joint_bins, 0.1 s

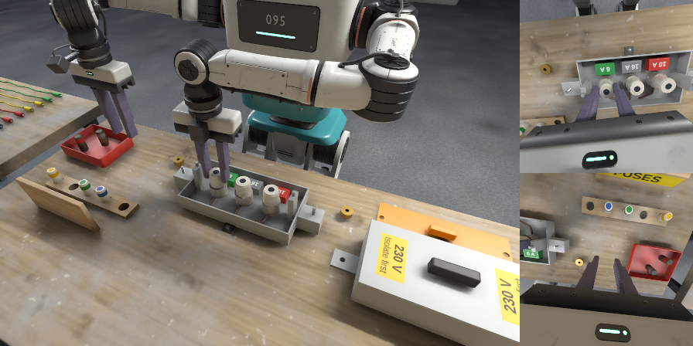R joints 108 56 -99 107 -78 93 -132, 436 -269 128, 0 0 -100, 4 -100 0, 36. L joints 90 10 -86 91 -90 94 87, 425 -19 71, 0 0 -100, -10 100 0, 34. Torso joints 337. Base. Camera 807 294 521, -65 -34 -68, -45 89 -2

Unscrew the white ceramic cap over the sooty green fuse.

128 128 128 128 128 128 128 72 128 128 128 128 128 128 168 0 128 128 128 128
